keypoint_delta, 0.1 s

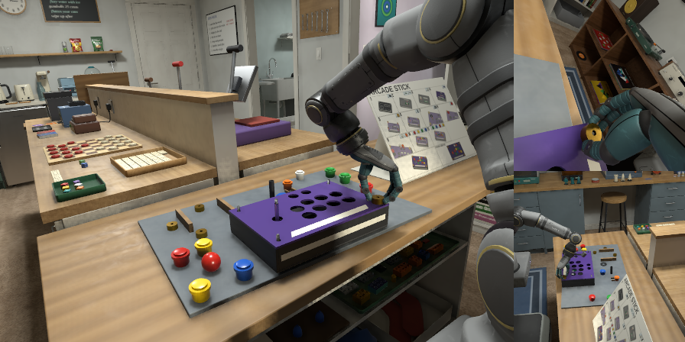R 232 278 624, 0 100 1, 93 1 -37, 19, tips 12 23 104, 20 54 105, 5 55 105. Base. Camera 358, -2 31 95, 100 6 0

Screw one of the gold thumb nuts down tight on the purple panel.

R499499501500500505505499493t500499500i500501500m500501500 B500500500
